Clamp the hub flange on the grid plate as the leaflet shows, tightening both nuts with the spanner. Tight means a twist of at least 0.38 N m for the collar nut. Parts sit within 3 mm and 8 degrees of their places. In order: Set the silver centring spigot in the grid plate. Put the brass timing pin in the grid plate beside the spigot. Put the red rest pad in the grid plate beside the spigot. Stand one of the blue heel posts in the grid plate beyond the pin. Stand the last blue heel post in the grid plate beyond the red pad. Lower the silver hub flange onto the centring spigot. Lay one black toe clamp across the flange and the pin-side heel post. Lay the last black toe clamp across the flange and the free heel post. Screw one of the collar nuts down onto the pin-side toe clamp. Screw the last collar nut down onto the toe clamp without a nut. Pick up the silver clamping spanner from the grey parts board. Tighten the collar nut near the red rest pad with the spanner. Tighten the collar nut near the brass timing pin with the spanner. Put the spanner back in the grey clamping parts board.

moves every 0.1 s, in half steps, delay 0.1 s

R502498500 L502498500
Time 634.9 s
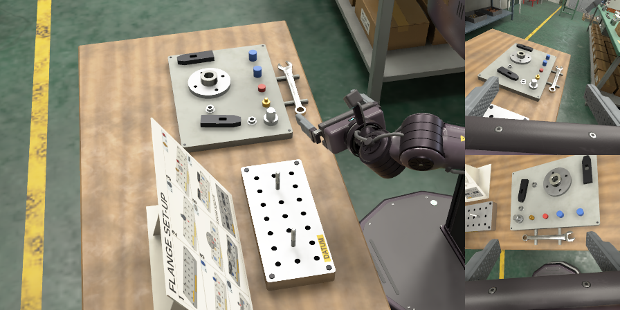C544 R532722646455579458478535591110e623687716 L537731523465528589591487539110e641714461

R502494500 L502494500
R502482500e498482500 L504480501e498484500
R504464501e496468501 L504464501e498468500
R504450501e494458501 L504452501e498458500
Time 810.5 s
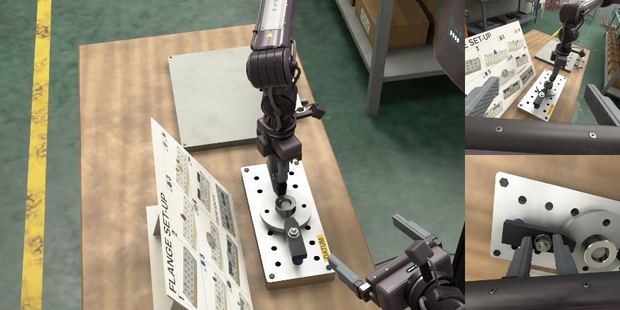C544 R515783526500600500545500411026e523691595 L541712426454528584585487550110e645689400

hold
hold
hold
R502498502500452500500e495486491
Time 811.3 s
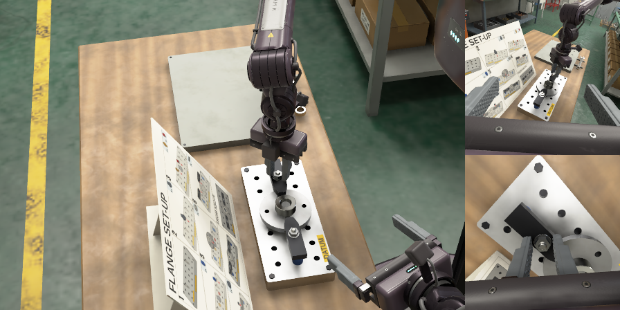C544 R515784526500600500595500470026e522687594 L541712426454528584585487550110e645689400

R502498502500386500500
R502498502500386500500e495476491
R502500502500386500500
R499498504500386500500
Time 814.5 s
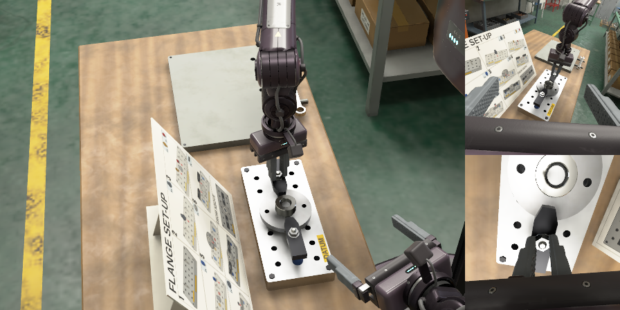C544 R515784526500600500405500468016e520673588 L541712426454528584585487550110e645690400

R503498505500614500500
R503498505500614500500
R503498505500614500500
R503498505500614500500
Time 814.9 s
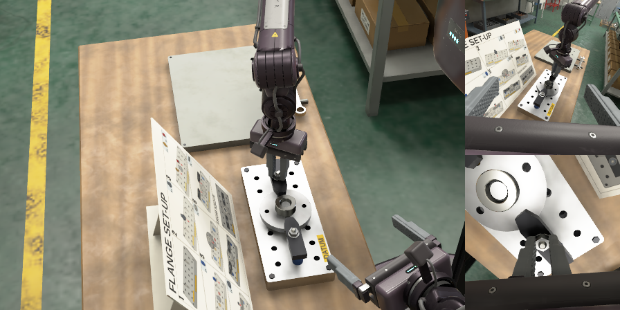C544 R515784526500600500420500560016e520680592 L541712426454528584585487550110e645689400

R503498505500614500500e502518502
R503498505500614500500
R503498505500614500500
R503498505500614500500
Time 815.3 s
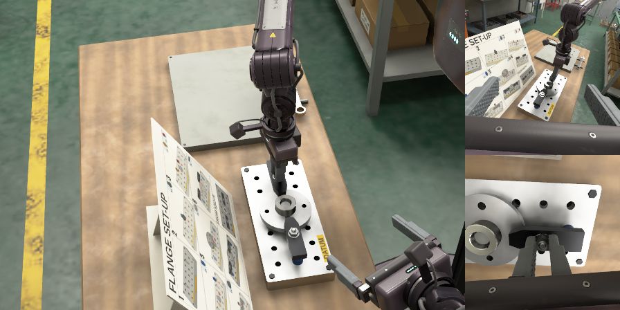C544 R515784526500600500493500600016e521685593 L541712426454528584585487550110e645689400

R503498505500614500500
R503498505500614500500
R503498505500614500500e502512498
R503498505500614500500e499498494
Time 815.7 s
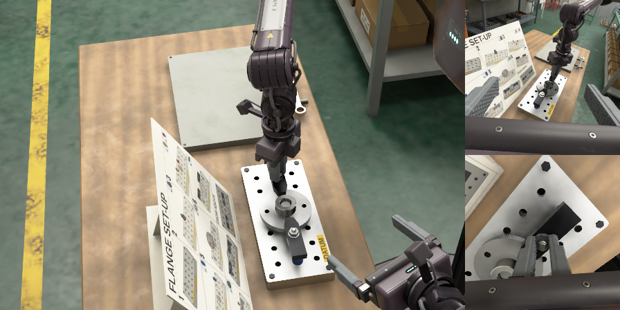C544 R515784526500600500571500570016e522689595 L541712426454528584585487550110e645689400

R503498505500614500500
R503498505500614500500e499498496
R503498505500614500500e497494493
R503498505500612500500
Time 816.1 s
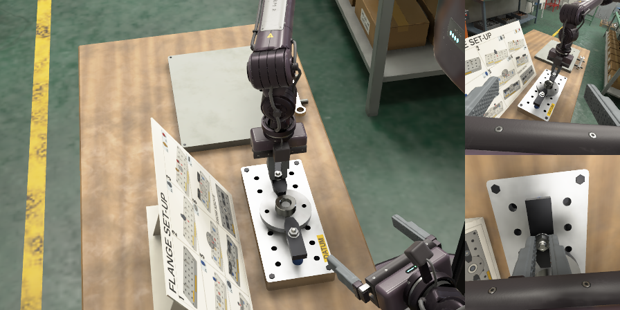C544 R515784526500600500600500492016e522688595 L541712426454528584585487550110e645689400

R503498505500612500500e499498496
R503498505500614500500
R503498505500606500510
R503498505500566500500e501508496
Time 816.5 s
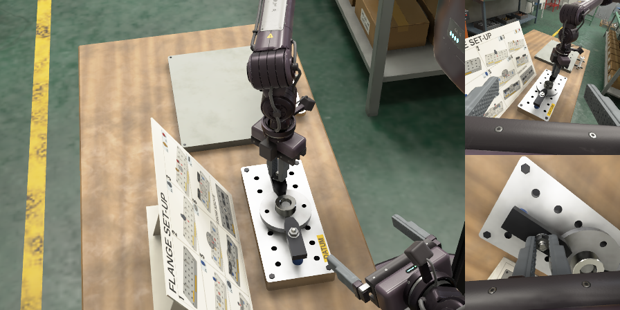C544 R515784526500600500562500421016e522690595 L541712426454528584585487550110e645689400

R503498505500524500500
hold
R502498502500502500500
hold
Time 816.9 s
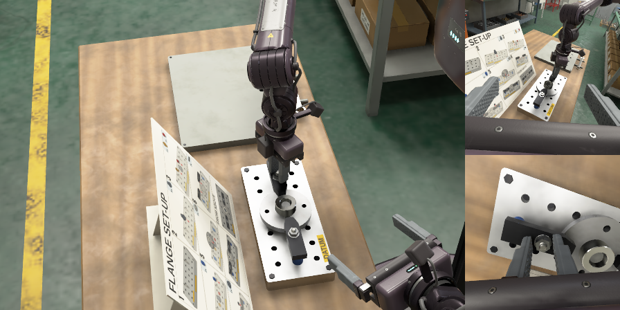C544 R515784526500600500553500415026e522690595 L541712426454528584585487550110e645689400

hold
hold
hold
hold
R503482507500492500500e496478499
